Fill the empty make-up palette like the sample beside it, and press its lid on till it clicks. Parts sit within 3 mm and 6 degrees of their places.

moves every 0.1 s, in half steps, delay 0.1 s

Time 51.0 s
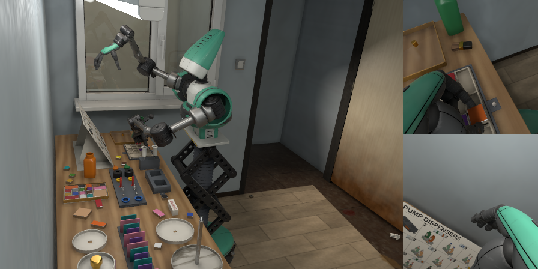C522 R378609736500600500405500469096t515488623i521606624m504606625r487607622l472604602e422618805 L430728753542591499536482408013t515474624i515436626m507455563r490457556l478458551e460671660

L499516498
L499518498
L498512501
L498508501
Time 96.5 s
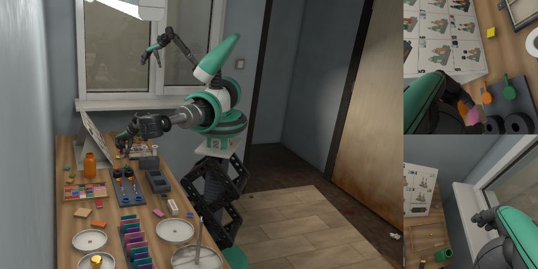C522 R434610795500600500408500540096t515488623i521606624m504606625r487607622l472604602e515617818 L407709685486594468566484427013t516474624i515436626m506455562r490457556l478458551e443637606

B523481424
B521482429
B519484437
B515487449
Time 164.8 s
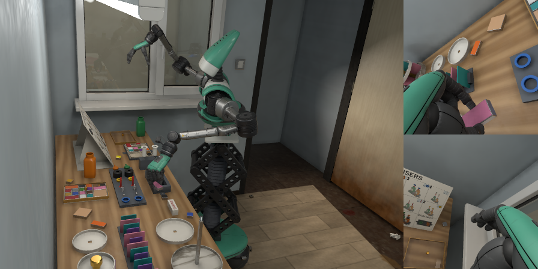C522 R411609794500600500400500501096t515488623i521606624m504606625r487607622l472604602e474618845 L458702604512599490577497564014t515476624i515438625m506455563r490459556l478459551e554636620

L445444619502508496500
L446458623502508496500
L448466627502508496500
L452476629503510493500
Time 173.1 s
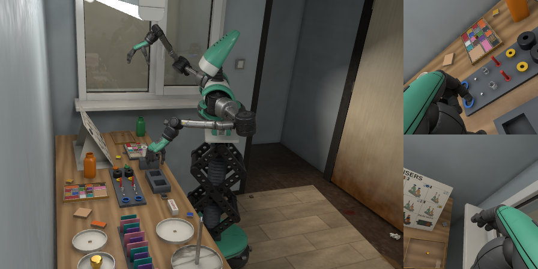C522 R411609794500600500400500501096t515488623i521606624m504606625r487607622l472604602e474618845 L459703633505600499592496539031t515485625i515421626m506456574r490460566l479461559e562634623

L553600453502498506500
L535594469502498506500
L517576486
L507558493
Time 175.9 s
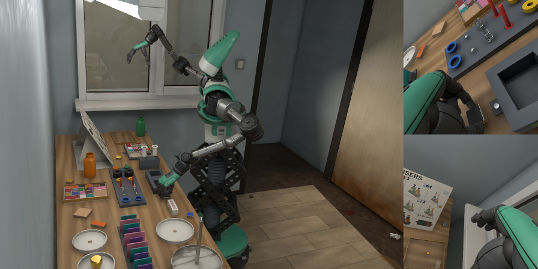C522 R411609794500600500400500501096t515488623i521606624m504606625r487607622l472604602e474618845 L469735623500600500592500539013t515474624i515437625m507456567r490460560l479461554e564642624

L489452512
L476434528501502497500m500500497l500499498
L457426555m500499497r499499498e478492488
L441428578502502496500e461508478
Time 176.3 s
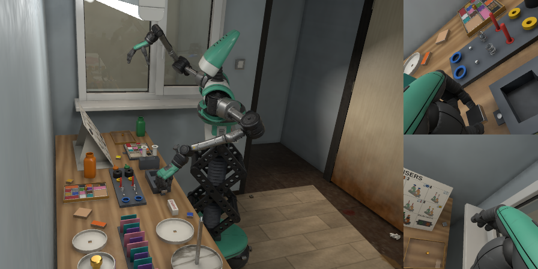C522 R411609794500600500400500501096t515488623i521606624m504606625r487607622l472604602e474618845 L465723629501600500592499538013t515474624i515436626m507456564r490459557l479460552e563638624

L431436595
L427442602503500498500t502488497r500498499l500499499
L427448607503500498500
L431452609
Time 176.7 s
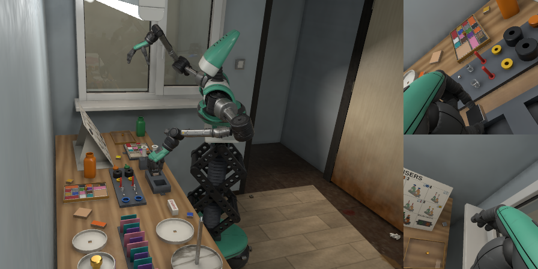C522 R411609794500600500400500501096t515488623i521606624m504606625r487607622l472604602e474618845 L451711649502600502592497538013t516474624i515436626m507455563r490457556l478459551e546640617

L436454613
L444454617
L451456620
L462456622501502504500
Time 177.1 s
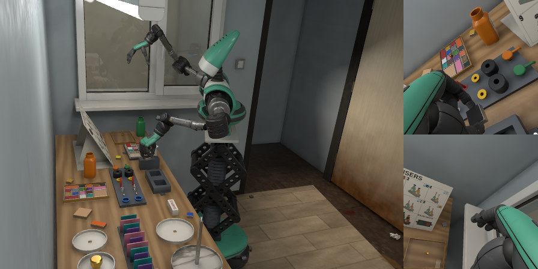C522 R411609794500600500400500501096t515488623i521606624m504606625r487607622l472604602e474618845 L439702672502600503592497538013t516474624i515436626m507455563r490457556l478459551e516637615

L472460627500502507500e355466542
L483468632499500510500e354466559
L487482634499500513500e353470582
L491502636499500513500
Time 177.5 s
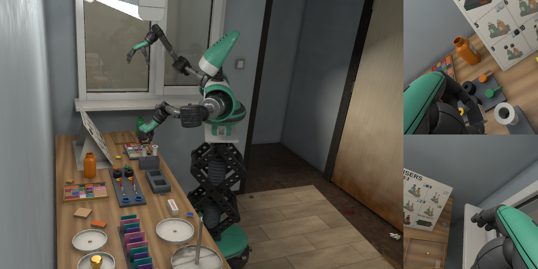C522 R411609794500600500400500501096t515488623i521606624m504606625r487607622l472604602e474618845 L435696698496600503592503538013t516474624i515436626m507455563r490457556l478459551e487631627

L489520635499502513500
L490538632502502513500e389524625
L490550629502502513500e407534630
L490558625502502513500e425540632
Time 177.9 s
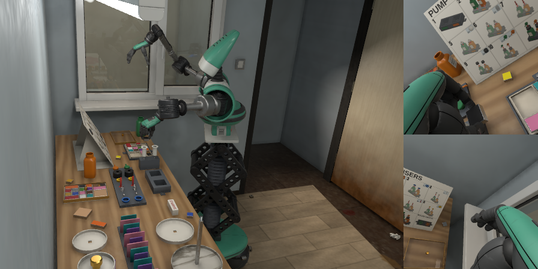C522 R411609794500600500400500501096t515488623i521606624m504606625r487607622l472604602e474618845 L432702725487599503592511538013t516474624i515436626m507455563r490457556l478459551e464634651

L489564623501502512500e444550632
L488566622501502512500e460554630
L488566612501502509500t500488497e478554621
L490564596501502509500e491552605
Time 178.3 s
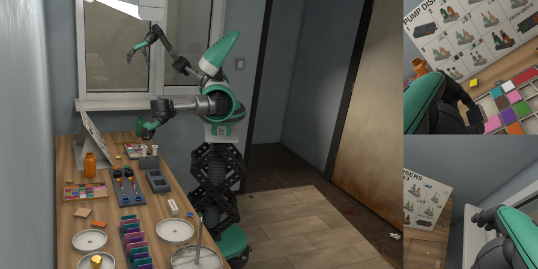C522 R411610794500600500400500501096t515488623i521606624m504606625r487607622l472604602e474618845 L430716749480598503591517537013t516474624i515436626m507455563r490457556l478459551e455644677

L489554573e500542579
L493548551502502506500e504534555
L496536527
L499526510
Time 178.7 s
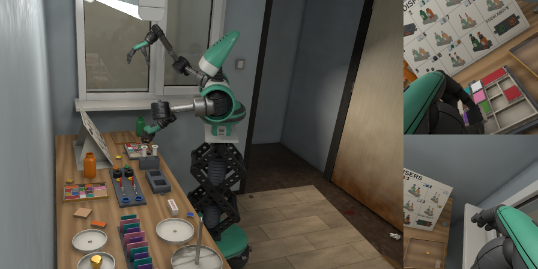C522 R411609794500600500400500501096t515488623i521606624m504606625r487607622l472604602e474618845 L429725761477597504591520537013t515474624i515436626m507455563r490457556l478459551e456652690

L498514501500500500500
hold
hold
hold
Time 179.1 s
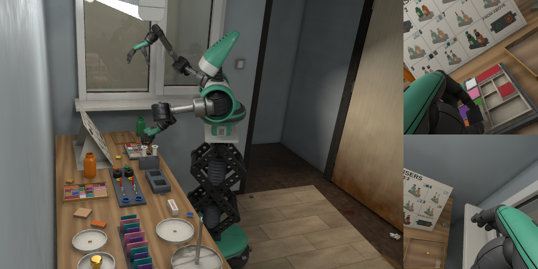C522 R411609794500600500400500501096t515488623i521606624m504606625r487607622l472604602e474618845 L429727761477597504591520537013t515474624i515436626m507455563r490457556l478459551e456653691

L500506500500502500500
L500512500
L500516500500502500500
L500512500
L502508499
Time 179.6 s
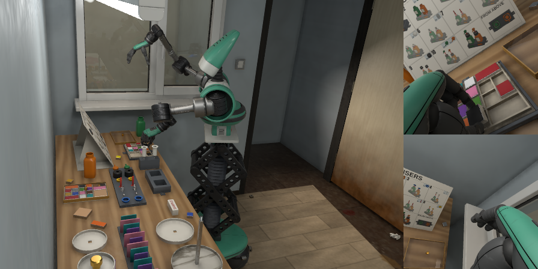C522 R411609794500600500400500501096t515488623i521606624m504606625r487607622l472604602e474618845 L429730761477597504591520536013t515474624i515436626m507455563r490457556l478459551e456654691

hold
L506502498
L508500497
hold
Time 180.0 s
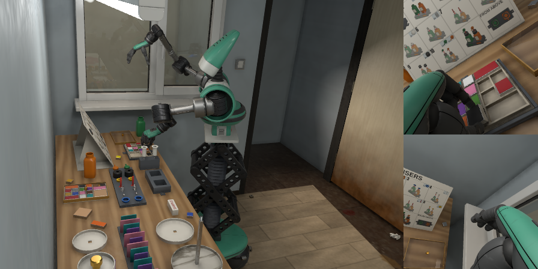C522 R411609794500600500400500501096t515488623i521606624m504606625r487607622l472604602e474618845 L429731761477597504591520535013t515474624i515436626m507455563r490457556l478459551e457655691

hold
L500500500
L498502501
hold
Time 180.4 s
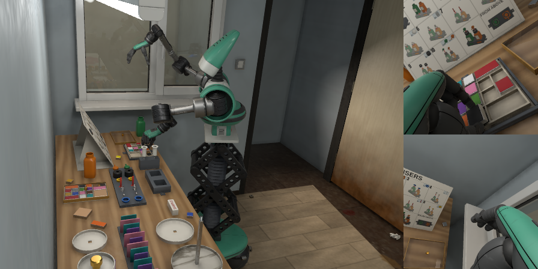C522 R411609794500600500400500501096t515488623i521606624m504606625r487607622l472604602e474618845 L430731761477597504591520536013t515474624i515436626m507455563r490457556l478459551e457655690

hold
hold
Lt500494499i501507498
L500500500t501500500i500501500
Lt500501500i500499500
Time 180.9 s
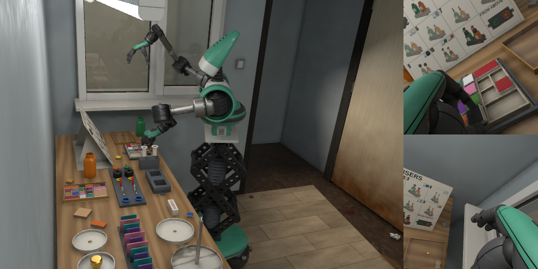C522 R411609794500600500400500501096t515488623i521606624m504606625r487607622l472604602e474618845 L429731761477597504591520535014t515475624i515436626m507455563r490457556l478459551e457655691

Lt500501500i500498500
L502498499t500502500i500498500
L502494499t500503500i500497500
L501478497t500508500i500490500m500501504r500502504l500500502
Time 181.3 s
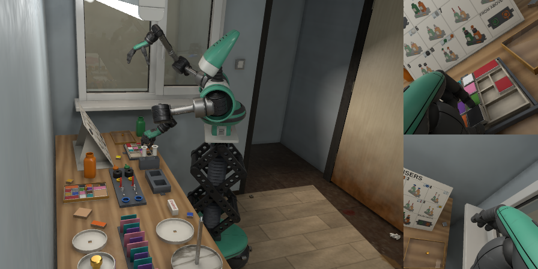C522 R411609794500600500400500501096t515488623i521606624m504606625r487607622l472604602e474618845 L430731761477597504591520535018t515477624i515433626m507455563r490457556l478459551e457655690

L503460491500498500500t500510500i500488499m500501506r500501503l500501503e494476487
L511442466499492498500t500507500m500500506r500502507l501502506e493466468
L520432436498486497500t500502500m499500506e495462446
L528426409498480494500m499500505r500500504l500500503e499462423
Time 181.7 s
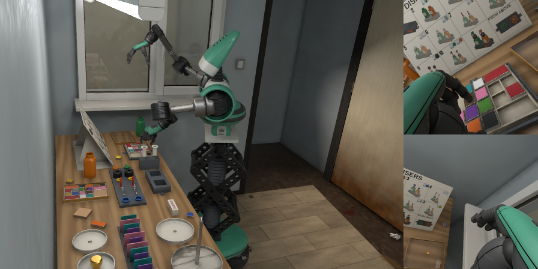C522 R411609795500600500400500501096t515488623i521606624m504606625r487607622l472604602e474618845 L431720755477597503590520540032t515486624i515421625m507456570r490459562l479461557e455649684

L535426390497474492500m500501504r500500502l500500502e505462407
L534426378497472492500r500500502l500500502e515462401
L533430374496470491500m500500501e520436405
L534436371498468489500m500500501r500500502e529412406
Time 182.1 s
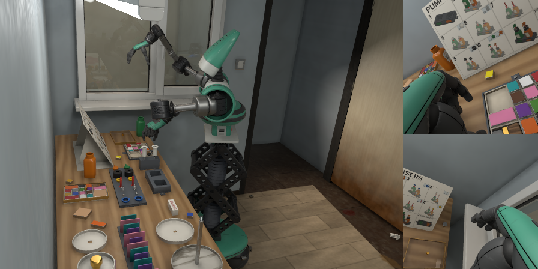C522 R411609794500600500400500501096t515488623i521606624m504606625r487607622l472604602e474618845 L438706731482598498582516555031t515485624i515421625m506457574r490459565l478461559e458640665

L532440368497466488500e541402410
L528452363497466488500e559428398
L526468360498466487500e577460388
Re504492502 L524492356500466486500
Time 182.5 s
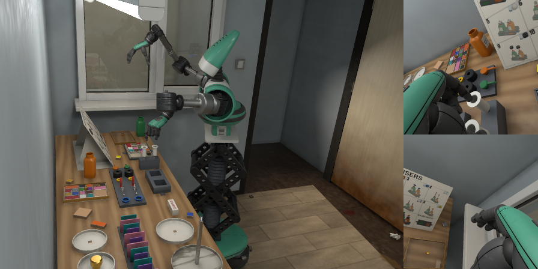C522 R411609795500600500400500501096t515488623i521606624m504606625r487607622l472604602e474618845 L444697705491599495569510571031t515485624i515421625m506457574r490459566l478460559e469625645

L521510356500466486500
L521524356498466487500
L525534358499466488500
L529532360501468490500
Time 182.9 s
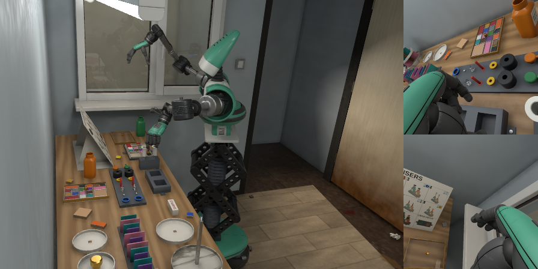C522 R411609794500600500400500501096t515488623i521606624m504606625r487607622l472604602e475617845 L448700676501600494552505585031t515485624i515421625m506457574r490459566l478460559e490629625

L534530361502472492500
L546528363504474495500
L554524365503476498500
L566520369502478499500
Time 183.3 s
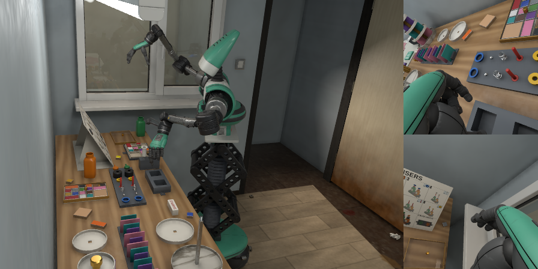C522 R411609794500600500400500501096t515488623i521606624m504606625r487607622l472604602e475617845 L456706649506600498536500593031t515485624i515421625m506457574r490459566l478460559e521638615

L572518374503480501500
L581520380502482503500
L586522384501482504500
L591526388499482506500
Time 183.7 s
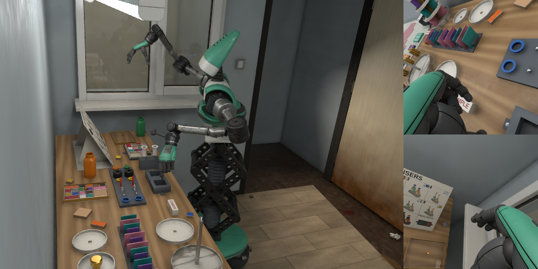C522 R411609794500600500400500501096t515488623i521606624m504606625r487607622l472604602e475617845 L472710624505600500523499597031t515485624i515421625m506457574r490459566l478460559e554643620

L592532390499482506500
L592542393499482506500
L589548397499482506500e560474542
L580552410499484503500e528462520
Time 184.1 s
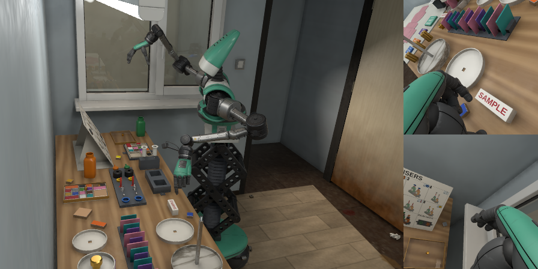C522 R411609794500600500400500501096t515488623i521606624m504606625r487607622l472604602e475617845 L490718602501600501511499599031t515485624i515421625m506457574r490459566l478460559e573639630

L567550424499486503500e505460504
L545544445498490501500e493468493
L531538464498492501500e490488492
L515528483e490498492
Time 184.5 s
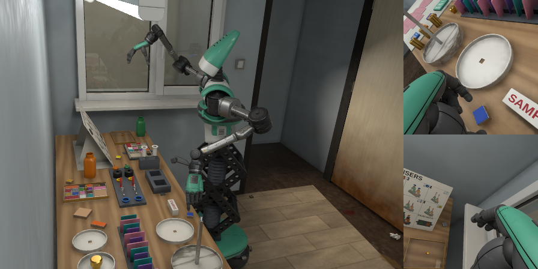C522 R411609794500600500400500501096t515488623i521606624m504606625r487607622l472604602e475617845 L500727590500600500504500600031t515485624i515421625m506457574r490459566l478460559e572633630

L507520493
hold
L500502500
hold
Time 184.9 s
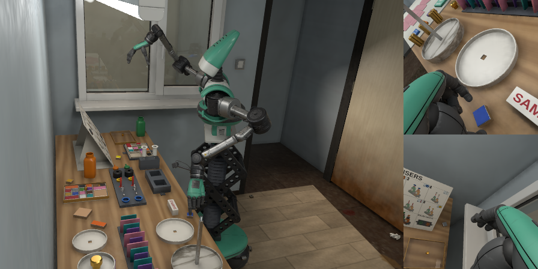C522 R411609794500600500400500501096t515488623i521606624m504606625r487607622l472604602e475617845 L501730589500600500503500600031t515485624i515421625m506457574r490459566l478460559e572634629

hold
L500512500500498500500t499495500i500505500
L499522498500496500500
L501528497t500495500i500505500
L498522497500498500500t500496500i500504500
L499514498t500496500i500504500
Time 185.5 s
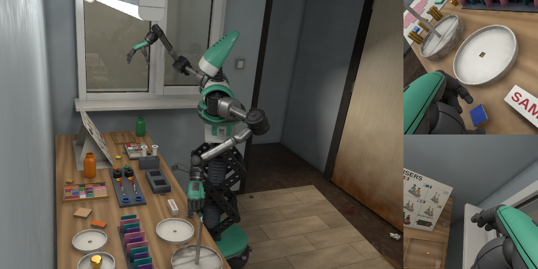C522 R411609794500600500400500501096t515488623i521606624m504606625r487607622l472604602e475617845 L501734589500600500502500600023t515480624i515426625m506457574r490459566l478460559e569636628

L500506500t500496500i500504500
Lt500496500i500504500
Lt500496500i500504500
Lt500495500i500504500
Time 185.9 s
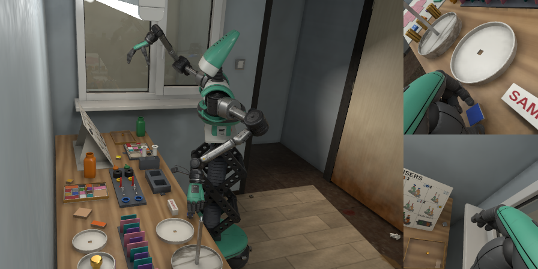C522 R411609794500600500400500501096t515488623i521606624m504606625r487607622l472604602e475617845 L501735588500600500501500600016t515475625i515431625m506457574r490459566l478460559e569636627

Lt500495500i500504500
Lt500500499i500502500
Lt500496499i500504499r500500499
Lt501492498i501508498m500500497r500500497l501500498
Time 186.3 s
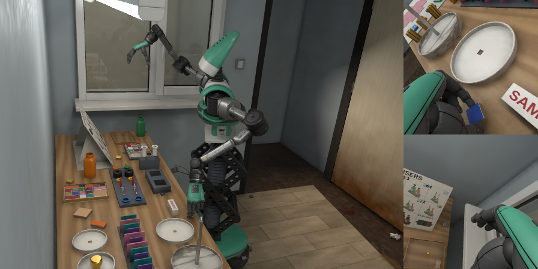C522 R411609794500600500400500501096t515488623i521606624m504606625r487607622l472604602e475617845 L501735588500600500501500600014t515473624i515432626m506457574r490459566l478460559e569636627

Lt501488497i501511497
Lm500500497r500500497l501500497
Lt501489497m500500497r500500497
Li502511497m500500497r500500497l500500498
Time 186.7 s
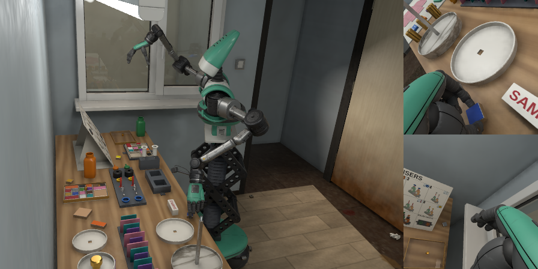C522 R411609794500600500400500501096t515488623i521606624m504606625r487607622l472604602e475617845 L501735588500600500501500600011t515472624i515433625m507457571r490459563l479460557e569636627

L498490501m500500497r500500497l500500498
L496474505m500500497r500500497l500499498
L485456517500502500500
L464442539500508500500m500500497r500499497l500499498
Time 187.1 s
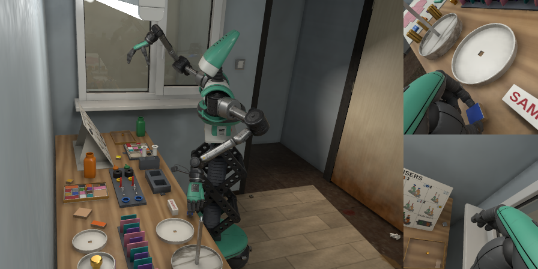C522 R411609794500600500400500501096t515488623i521606624m504606625r487607622l472604602e475617845 L500732589500600500501500600011t515472624i515434625m507456567r490459559l479460554e570634628

L443436562501512497500e495494496
L425436582501516497500m500500497l500499498e481504486
L414440594501520497500m500499498r499499499e464510476
L412446598501520497500
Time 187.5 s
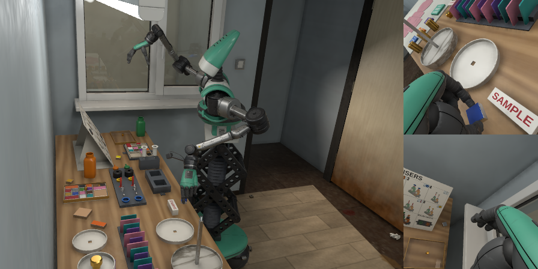C522 R411609794500600500400500501096t515488623i521606624m504606625r487607622l472604602e475617845 L489720602501600500510500600011t515472624i515434625m507456564r490459557l478459552e567634626

L411452601501520497500
L409458602499520498500
L409464605500522500500
L410468606500522500500
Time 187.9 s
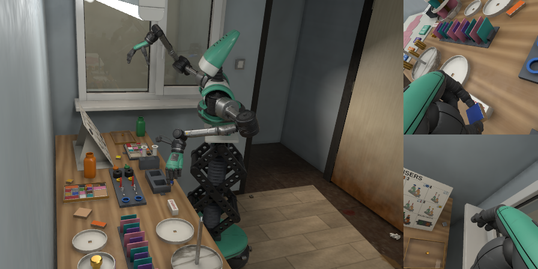C522 R411609794500600500400500501096t515488623i521606624m504606625r487607622l472604602e475617845 L471710623502600499524500597012t515472624i515434625m507455563r490458557l478458551e549636618

L414470608500522500500
L419472612500524500500
L427474617499526503500
L434476621499528506500
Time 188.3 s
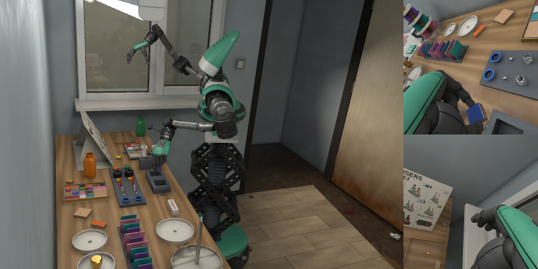C522 R411609794500600500400500501096t515488623i521606624m504606625r487607622l472604602e475617845 L454705645502600499539501592012t515472624i515434625m507455563r490458557l478458551e523637615

L441474627498530508500e367496524
L447474629499532510500e372490535
L453472631501534512500e380486544
L456474631502536511500
